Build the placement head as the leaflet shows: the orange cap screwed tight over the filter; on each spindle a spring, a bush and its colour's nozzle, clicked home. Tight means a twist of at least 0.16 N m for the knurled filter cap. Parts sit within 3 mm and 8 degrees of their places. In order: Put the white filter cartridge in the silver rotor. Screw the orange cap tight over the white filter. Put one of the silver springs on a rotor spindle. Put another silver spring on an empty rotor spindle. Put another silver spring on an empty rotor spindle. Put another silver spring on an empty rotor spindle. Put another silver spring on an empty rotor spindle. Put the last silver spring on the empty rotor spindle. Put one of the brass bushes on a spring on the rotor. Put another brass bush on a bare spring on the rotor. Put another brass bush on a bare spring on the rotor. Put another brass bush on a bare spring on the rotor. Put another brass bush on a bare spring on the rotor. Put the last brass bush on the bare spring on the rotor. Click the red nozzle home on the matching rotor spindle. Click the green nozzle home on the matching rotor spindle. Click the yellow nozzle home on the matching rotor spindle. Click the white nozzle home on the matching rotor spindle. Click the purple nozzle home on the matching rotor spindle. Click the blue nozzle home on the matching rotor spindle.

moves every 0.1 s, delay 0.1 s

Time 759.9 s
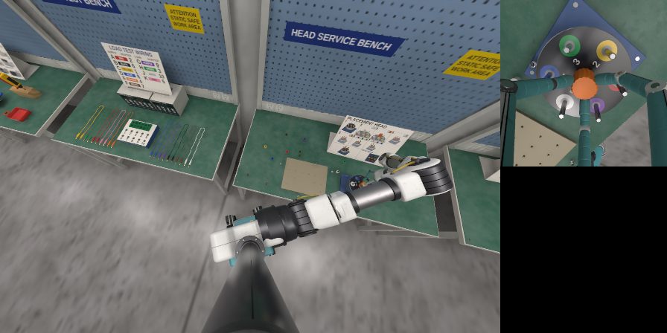C569 R682763318499600499487499401029t500479698i520511699m484511699e628621285

R499499500500517500500
R499499500500531500500
R499499500500530500500
hold
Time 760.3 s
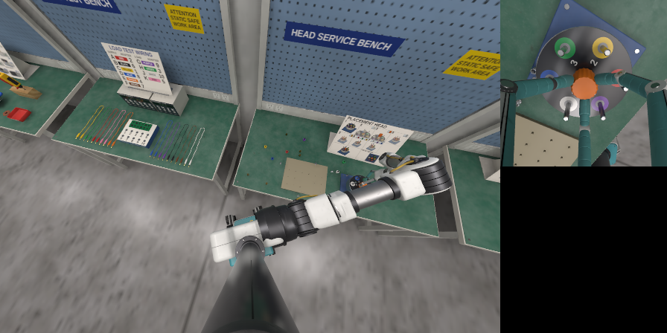C569 R682763318499600499464499407029t500479698i520511699m484511699e627621287

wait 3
Rt500511497i483492495m515489494
Rt500504499i494497498m505496498
Rt500499500i501500500m499500500
Rt500499500i501500500m499501500
Rt500498500i501501500m499501500
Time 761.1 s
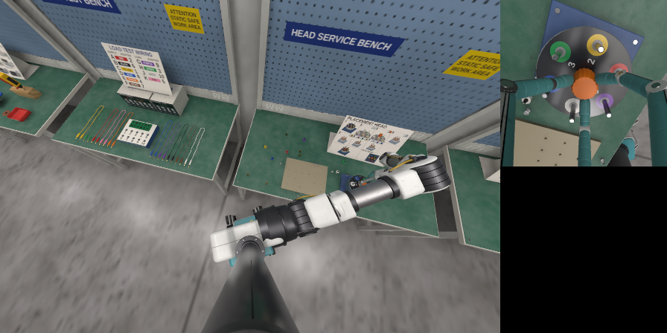C569 R682763318499600499458499409033t500478699i521512700m482512699e627621287

Rt500498500i501501500m498501500
Rt500496500i503502500m497501500
Rt500498500i502501500
Rt500498500m497501500
Rm497500500
R499498498500496500500t500498501
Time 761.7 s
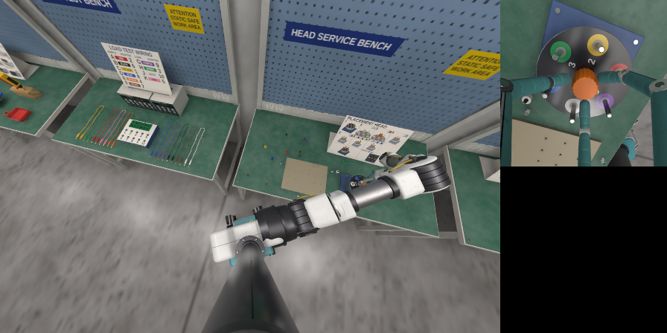C569 R682763318499600499458499409040t500474699i524514700m479514699e627621287

R499498498500477500500
R499498499501455500500
R498498499501437500500m499500500
R498498499501429501500
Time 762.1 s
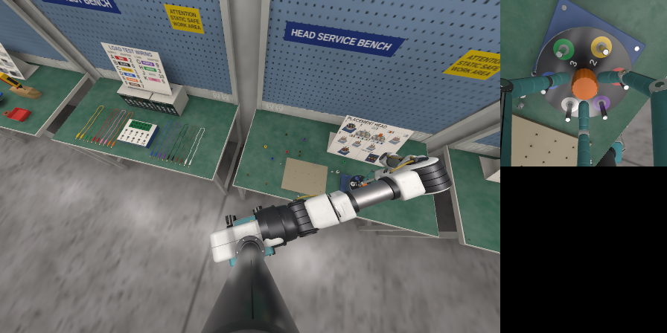C569 R682763318499600499477499403043t500472700i524514700m477514699e628621285

R498499498501427501500
R499499499501426501500
R499499499501426501500
R499498499501426500500
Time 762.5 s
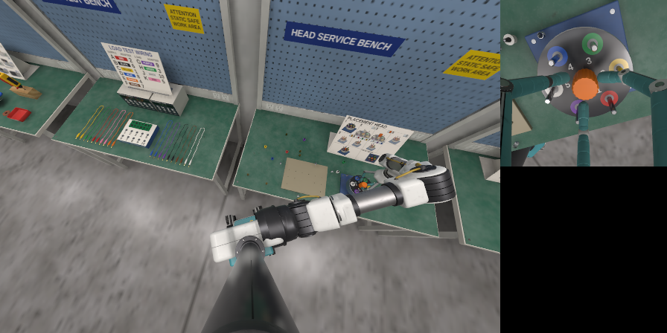C569 R681763318499600499553500415043t500472700i524514700m476514699e630623279

R499498499501426500500
R499498499501426501500
R499498499501426501500e506514491
R498499500501426501500
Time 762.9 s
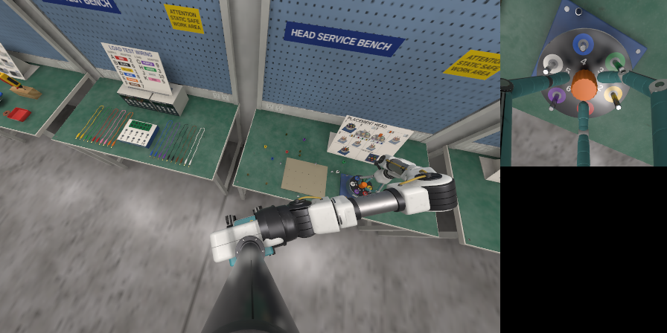C569 R682763318499600499598501482043t500472700i524514700m476514699e631625274

R499499500501426501500
R498499500501426501500
R499499499501426501500
R499499499501426501500
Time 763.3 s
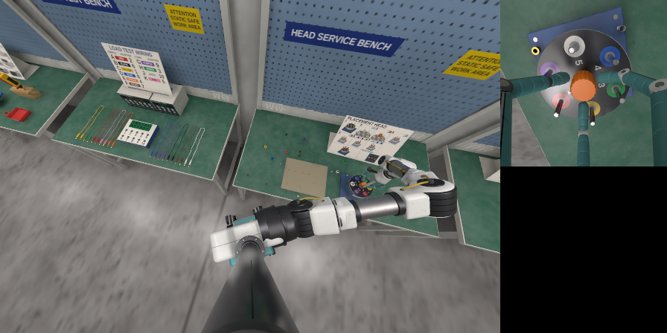C569 R681763318498600499580502560043t500472700i524514700m476514699e633627270

R498499499501426501500
R498498499501426500500
R498498500501426500500
R499498499501426501500
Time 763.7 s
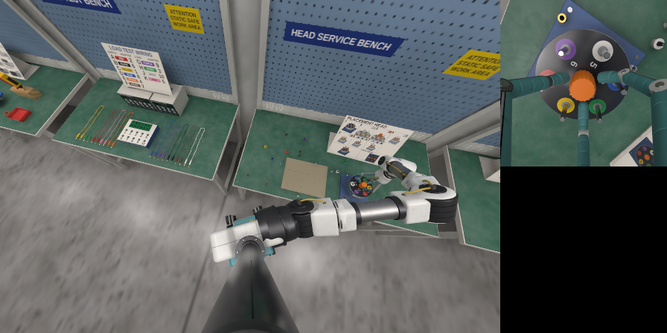C569 R681763318498600499511501599043t500472700i524514700m476514699e634629266

R498499499501426501500
R499499499501425501500
R498499499501425501500
R499498499501425500500
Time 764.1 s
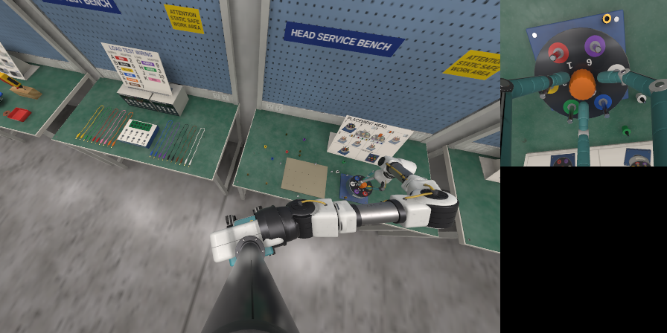C569 R681763318498600499434500575043t500472700i524514700m476514699e634631263

R498498499501426500500
R499498500501426500500
R498498500501426501500
R499499499501430501500
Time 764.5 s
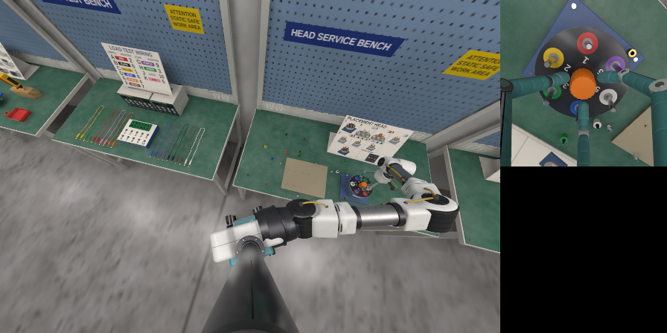C569 R681763318499600499400499502043t500472700i524514700m476514699e635633260

R499499499501449500500
R499499499500471500500
hold
R498498500500497500500
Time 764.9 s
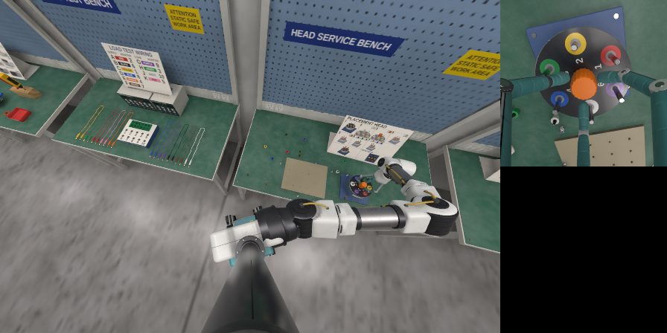C569 R681763318499600499419498442043t500472700i524514700m476514699e635635259

hold
hold
R499500499
R499501499t500503500i497499500m502499500
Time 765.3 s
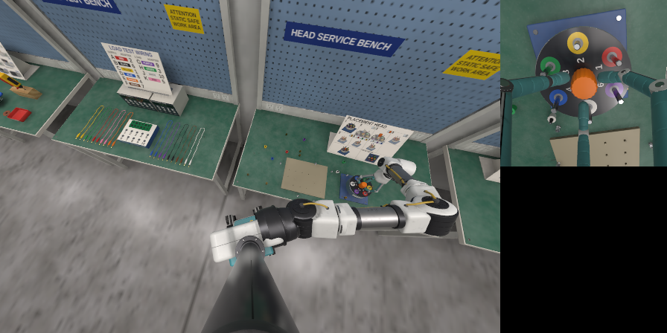C569 R681763318499600499420498441043t500472700i524514700m476514699e635635259

Rt500505500i495498500m504498500
Rt500505500i495497500
Rt500505500i496497500m504498500
Rt500505500i500499500m504498501
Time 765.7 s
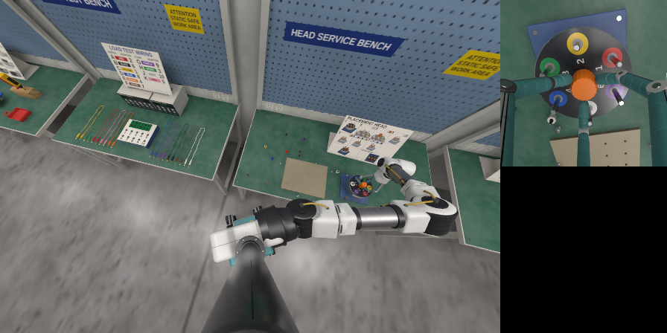C569 R682764318499600499420498441035t500477700i520512700m479512699e635635259

Rt500500499
Rt500502499i497498499m501499500
R498499499t500508497i488493496m508495496
Rt500515496i482490494m515491494
Rt500516495i480489493m517490493
R498498500500503500500m517490494
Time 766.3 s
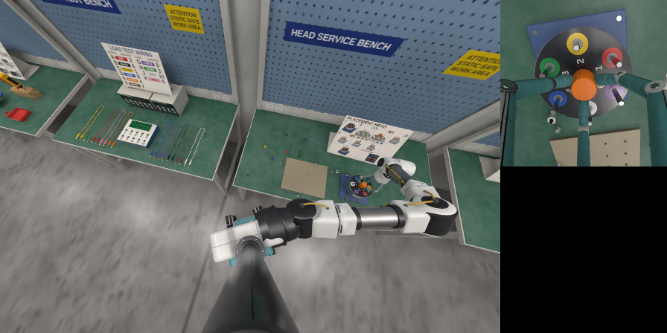C569 R682764318499600499420498441030t500479699i519511699m482511699e635635259

R498498500500521500500i481488493
R498498499499542499500t500515496i480488493m518489494
R498498499499560499500t500516496
R498498499499567499500i479488492m518488493
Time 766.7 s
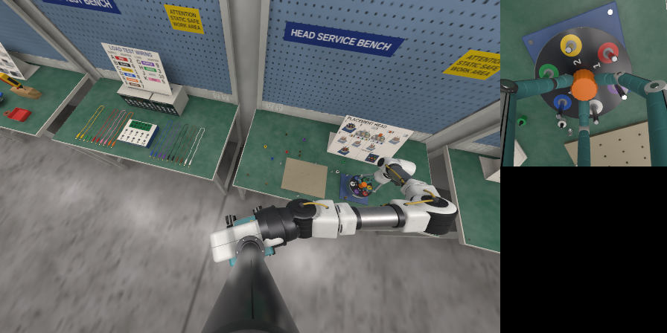C569 R681764318499600499404499472030t500479699i519510699m483511699e635634260

R498498499499569499500t500517495i478488492
R498498499499570499500
R498498499499570499500m519488493
R497498500499570498500
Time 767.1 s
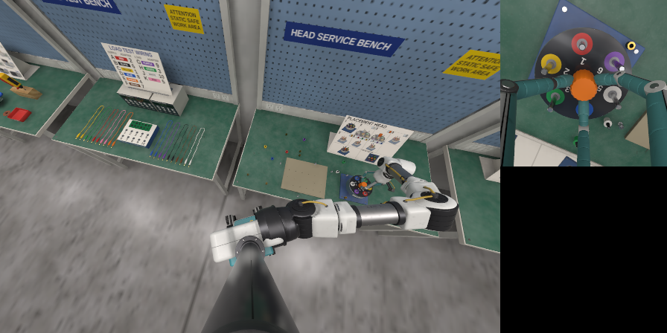C569 R681764318499600498407500538029t500479699i519511699m482510699e634633262

R497498499499570498500
R497498499499570499500
R498498500499570499500
R498498500499570499500
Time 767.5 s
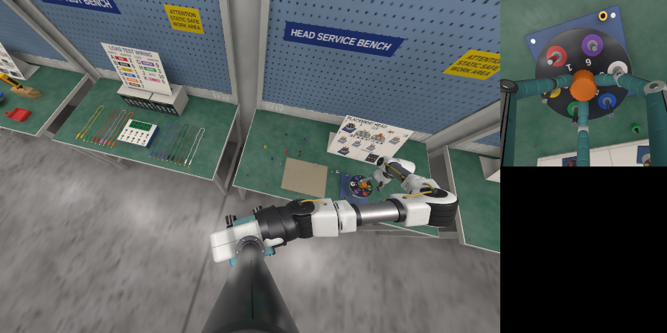C569 R681764318499600498470502595029t500479699i518511699m482510699e634630265

R498498500499570499500
R497498500499570499500
R497498500500570499500
R497498500499570499500
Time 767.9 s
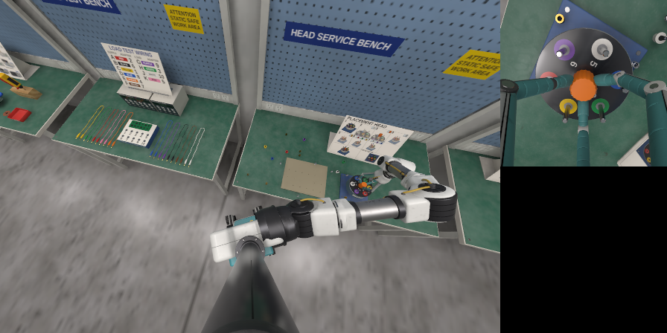C569 R681764318499600498536503593029t500479699i518511699m482510699e633629268

R498498500499570499500i481487493m521489492
R498498500499570499500
R498498500499570499500
R498498500499570498500
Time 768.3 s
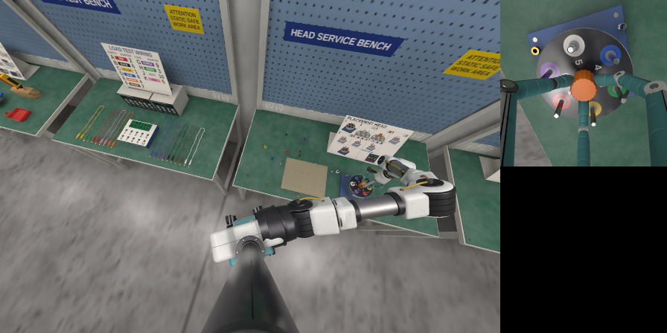C569 R681764318498600498595502532029t500479699i518511699m482511699e632627272

R498498500499570499500
R498498500499570499500
R498498500500570499500i479487492m520487492
R498498500499570498500
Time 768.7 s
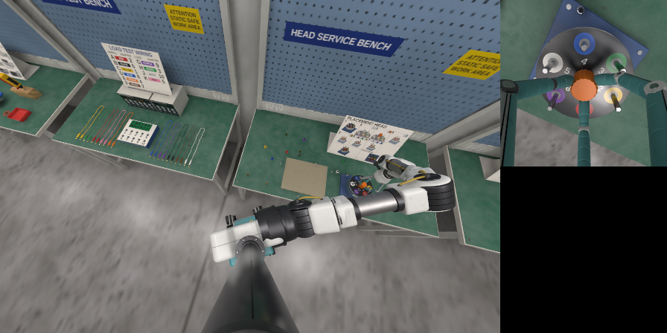C569 R681764318498600498594501465029t500480699i519511699m482511699e631626275

R498498500499570499500
R498498500499570499500
R498497500499570499500
R498497500499566499500
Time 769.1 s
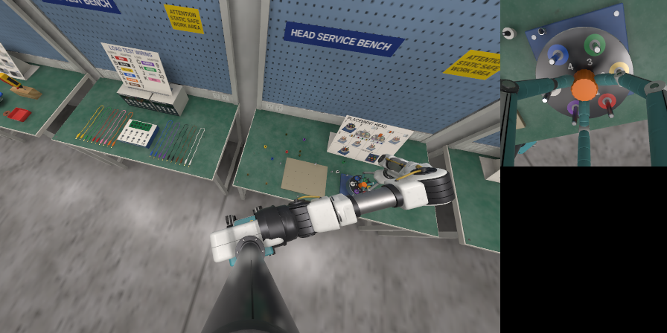C569 R681764318498600499542499409029t500480699i519511699m482511699e630624279

R498497500500548499500
R498497499500528499500
hold
Rt500516495m519486491
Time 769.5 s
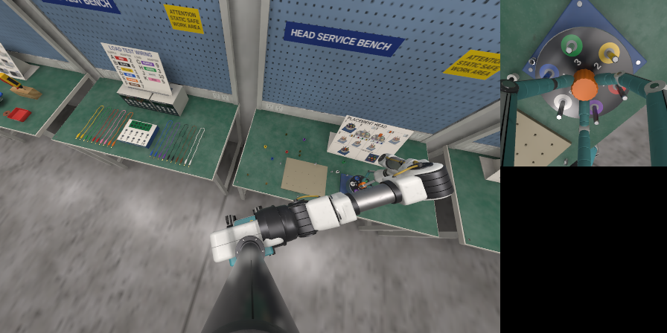C569 R681764318499600499492499400029t500480699i519511699m483511699e628623282

hold
hold
R499497499500515500500
R499497500500529500500e500509511
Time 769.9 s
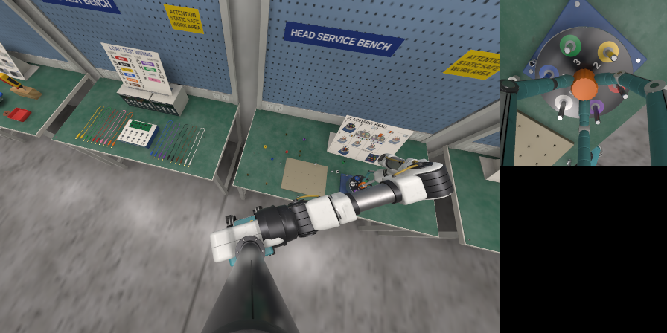C569 R681764318499600499490499401029t500480699i519511699m483511699e628622283

R499497500500529500500
hold
hold
R498497499i478488492m518485492
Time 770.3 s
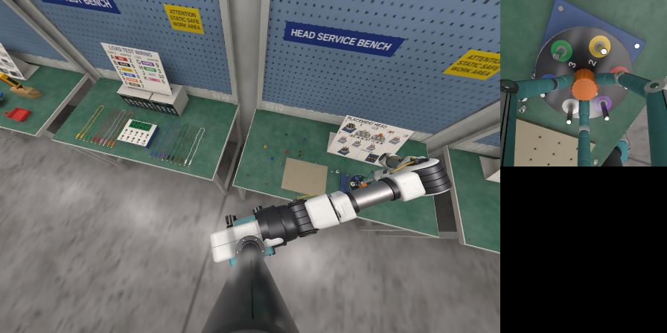C569 R681764318499600499463499407029t500480699i519511699m483511699e627622285

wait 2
Rt500508498i489494497m510493497
Rt500501500i500499500m500501500
Rt500499500i501500500m499501500
Rt500499500i501501500m499501500
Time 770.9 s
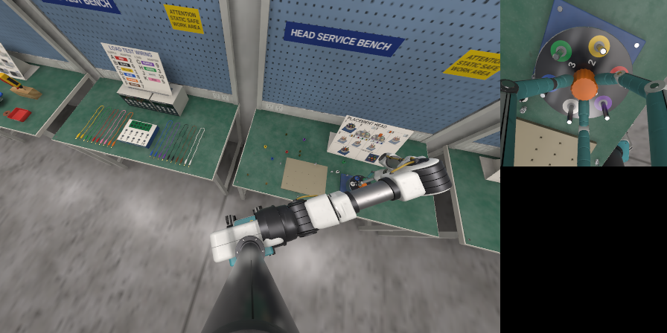C569 R681764318499600499463499407032t500478699i521511700m482512699e627622285

Rt500498500i501501500m498500500
Rt500498500i501501500m498501500
R499499499t500497500i502501500m497501500
hold
Rt500498500m498501500
Ri500500499
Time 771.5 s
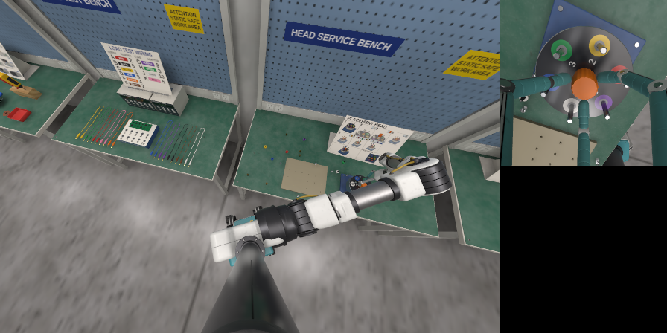C569 R681764318498600499463499407040t500474699i524513700m478513699e628622285

R499498499500488500500t500499500
R499498499500466500500m499500500
R499498499500445500500
R499499499501433501500
R498499499501428501500
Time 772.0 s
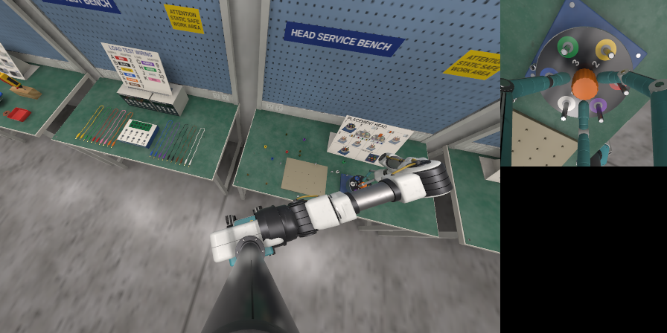C569 R681764318499600499490498400041t500473700i523513699m477513699e628622283

R499499499501427501500
R498499499501426501500
R499498499501426501500
R499498499501426501500
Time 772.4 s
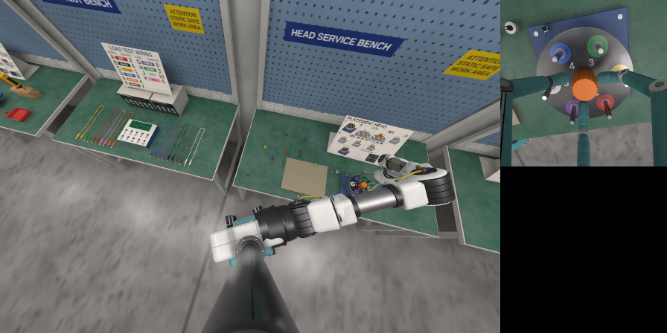C569 R681764318499600498565500424041t500473700i523513699m477513699e630624278

R499499499501426501500
R498499499501426501500
R498499500501426501500
R498498499501426501500
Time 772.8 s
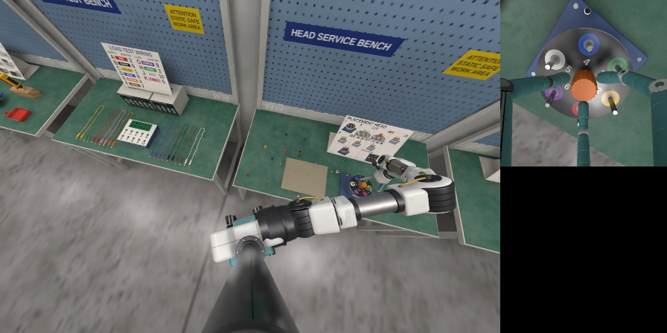C569 R681764318499600498600501507041t500473700i523513699m477513699e632626272

R499498499501426501500
R499498499501426501500
R499499500501427501500
R498499499500427501500
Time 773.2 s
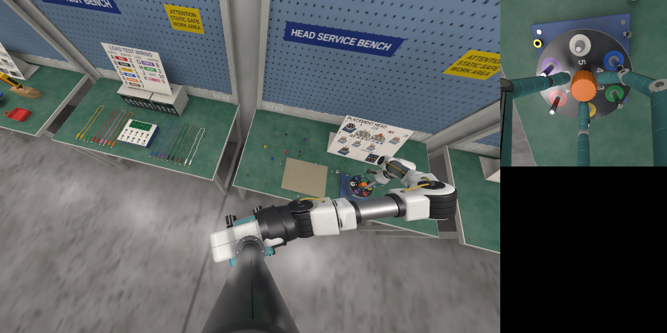C569 R681764318499600498571502571041t500473700i523513699m477513699e633628269

R498499500500426501500
R498499499501426501500
R498498500501426501500
R499498499501426501500
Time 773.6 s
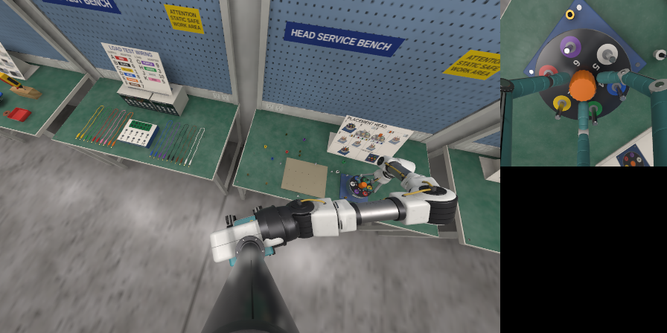C569 R681764318499600498496502600041t500473700i523513699m477513699e634630266

R499498499501426501500
R499499499501426501500
R499499499501426501500
R498499499501426501500
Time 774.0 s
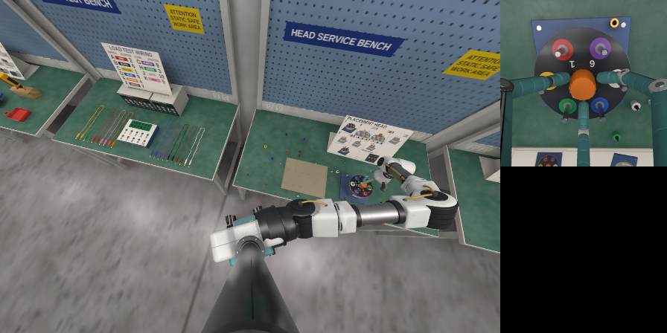C569 R681764318499600499424500565041t500473700i523513699m477513699e635632263

R498498499501426501500
R498498499501426501500
R499498499501426501500
R499498500501439500500
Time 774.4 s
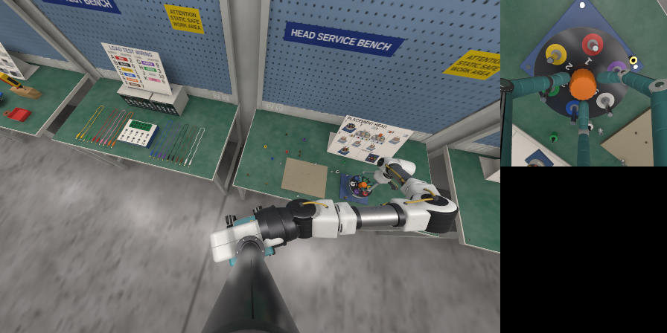C569 R681764318499600499401499489041t500473700i523513699m477513699e635634260

R499499499501460500500
hold
R498499499500494500500
hold
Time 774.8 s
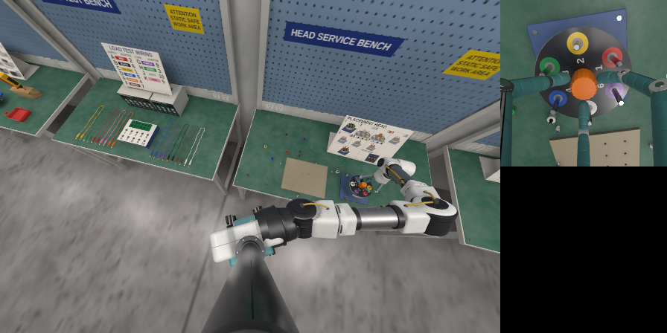C569 R681764318499600499421499439041t500473700i523513699m477513699e635636258

hold
Rt500503500i498499500m502499500
Rt500505500i496498500m504498500
Rt500505500m504498500
Rt500505500i496498500m504498500
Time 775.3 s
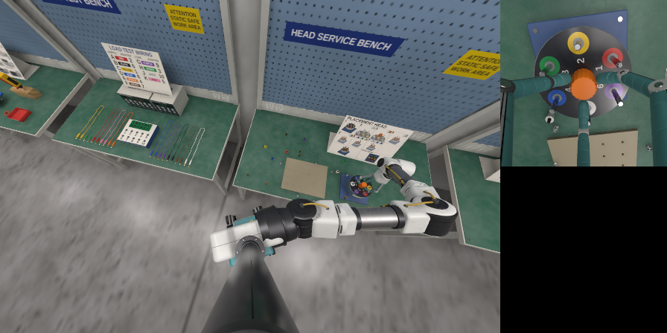C569 R681764318499600499421498438037t500476700i522512699m478512699e635636259

Rt500499500i500501500m504498500
Rt500499500m504498500
Rt500505499i495497499m504497499
Rt500512497i487492496m511493496
R499498499500504500500t500514496i484491495m515492494
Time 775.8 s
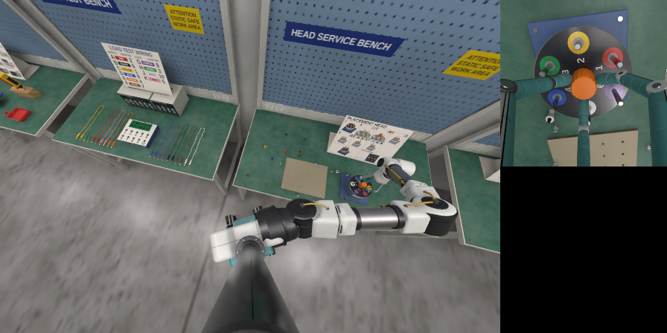C569 R681764318499600499421498438032t500477700i520512699m482510700e635636259

R499498499500522500500
R499498499499543499500
R499498499499559499500m514491495
R498498499499567499500
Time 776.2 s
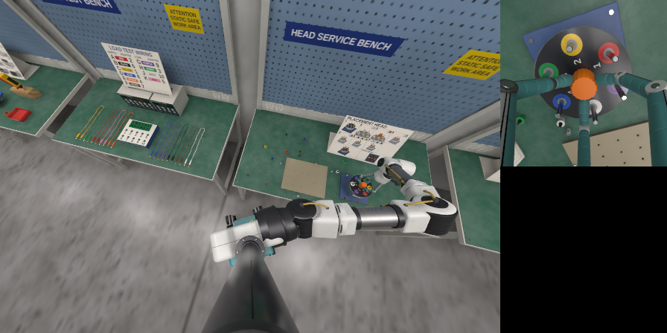C569 R681764318499600499408498462030t500478699i519511699m483511699e635635259

R498498499499569499500
R498498499499570499500
R498498499499570499500t500514496i483491494m516490494
R498498499499571499500t500516495i481490493m518489493
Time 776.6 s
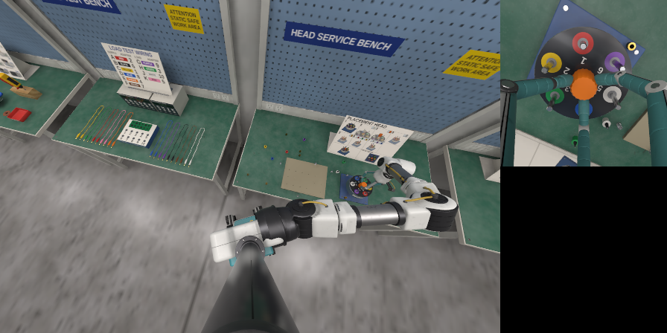C569 R681764318499600499411500545030t500478699i519511699m483510699e634633262

R497498499499571499500t500517495i479489492m520487492
R497498499499571499500
R497498499499570499500
R497497499499570499500m520489493
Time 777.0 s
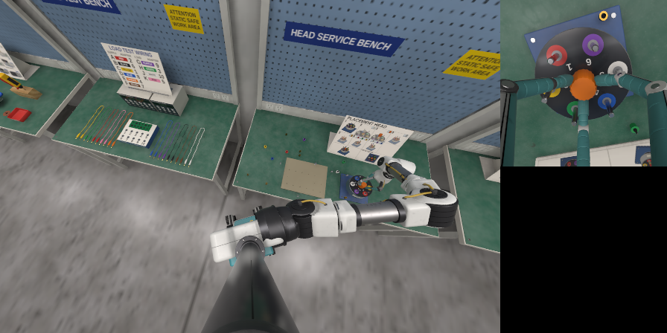C569 R681764318499600498459501591029t500479699i518512699m482510699e634631264

R497497499500570499500
R497497499500570499500
R497497500500571499500
R497497500499571500500
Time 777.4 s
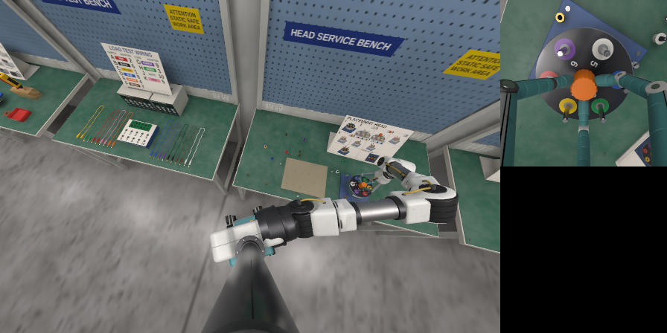C569 R681764317499600499535501594029t500479699i518512699m482510699e633629267

R497498500499571500500
R497497500499570500500
R497497500499570499500
R497497501499570499500
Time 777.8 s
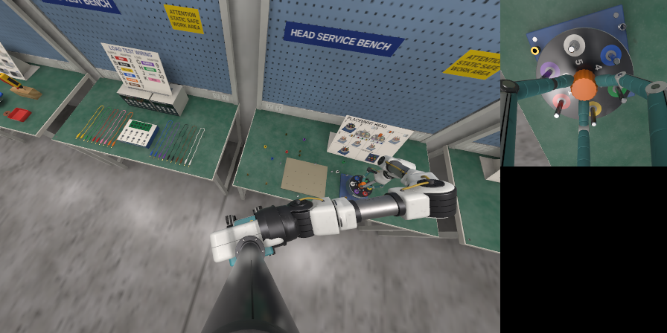C569 R681764317498600499591502542029t500480699i518513699m482511700e632627270

R498497501500570499500i480487493m521488492
R498497500500570499500
R498497500500571499500
R498497500499571499500
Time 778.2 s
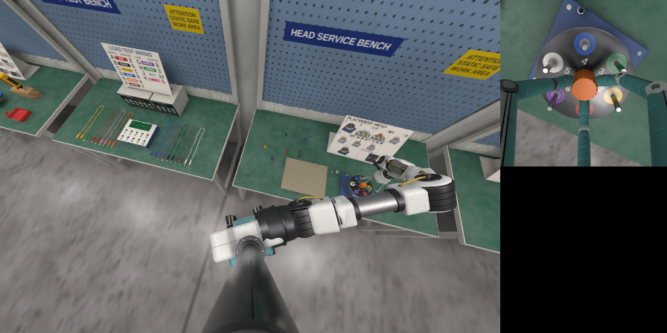C569 R681764317499600499594501466030t500480699i519512699m483511700e631625274

R498497501499571499500m521486491
R498497500499570499500
R499497500499570499500e497505519
R499497500500567499500
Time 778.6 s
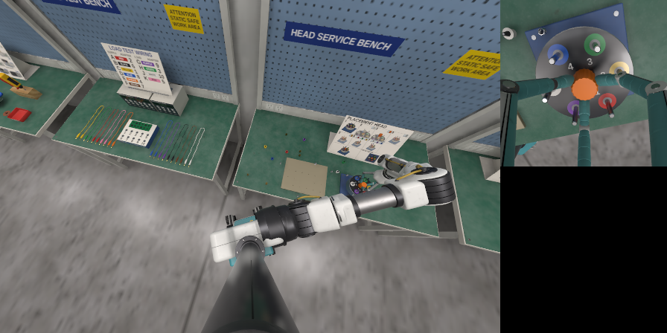C569 R681764318499600499533499406029t500480699i519512699m483511699e629623280

R499497500500549499500i478488492
hold
hold
hold
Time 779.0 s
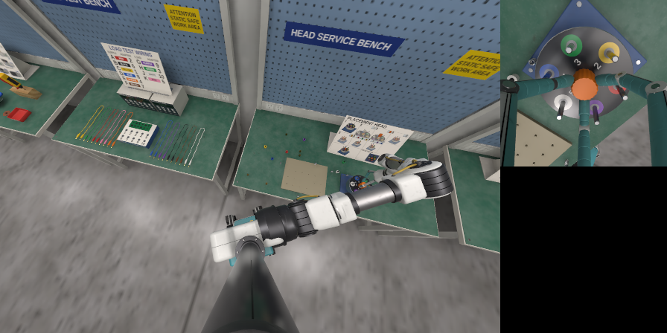C569 R681764318499600499492499400029t500480699i519512699m483511699e628622283

hold
R498497499500500500500
R498497499500509500500
R498497499500526500500
R499497499500532500500
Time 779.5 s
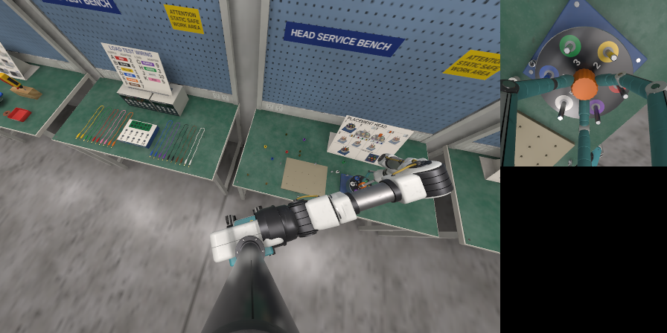C569 R681764318499600499487499401029t500480699i519512699m483511699e628622284

R498497500500526500500
hold
R498497499
hold
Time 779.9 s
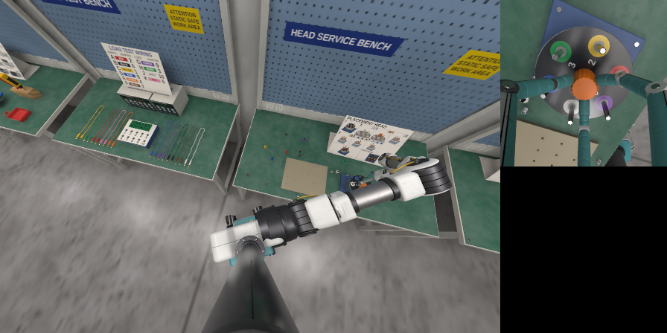C569 R681764318499600499461499408029t500480699i519512699m483511699e627622285

Rt499515495i478489492m521487491
hold
hold
R498496499
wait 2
Rt500508498i488494497m511494497
Rt500501500i500500501m500500501
Rt500499500i501500500m499500500
Rt500498499i501501499m499500499
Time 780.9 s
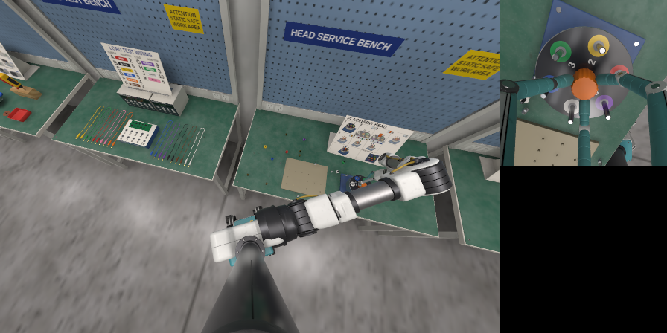C569 R681764318499600499461499408032t500478700i520513700m482512700e627622285

R498497498t500498500i501501499m499501499
Rt500498500i501501500m498501500
Rt500497500i503502500m497502500
R499499499i502500500m496502500
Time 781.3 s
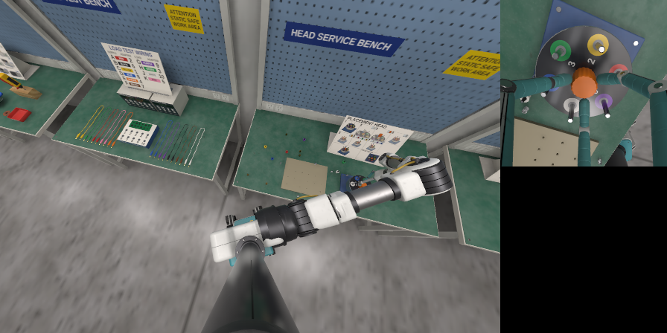C569 R681763318499600499461499408036t500476699i522514700m480513700e627621285

Rt500498500m497501500
hold
R499499499500488500500m499500500
R499498499500468500500
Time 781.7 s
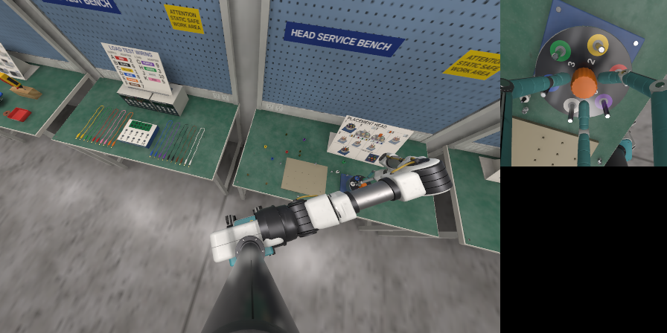C569 R681764318499600499461499408041t500473699i524514699m477514699e628622285

R499498499500448500500t500499500
R499498499501437500500
R498499499501433501500
R499499499501432501500
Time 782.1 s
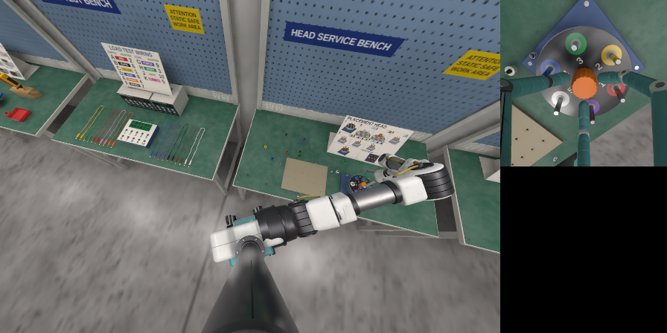C569 R681763317499600499514499401042t500473699i524514699m477514700e629622282

R499499499501431501500
R499498499501431501500
R498498499501431501500
R498498499501431500500
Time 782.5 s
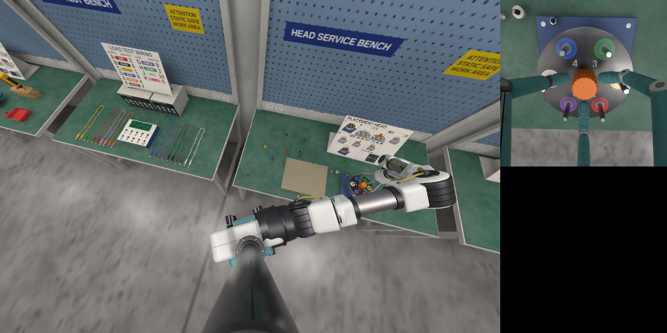C569 R681763317499600499579500438042t500472699i524514699m477514700e631624277

R498499499501431500500
R499499499501431501500
R499499499501431501500
R499499500501431501500
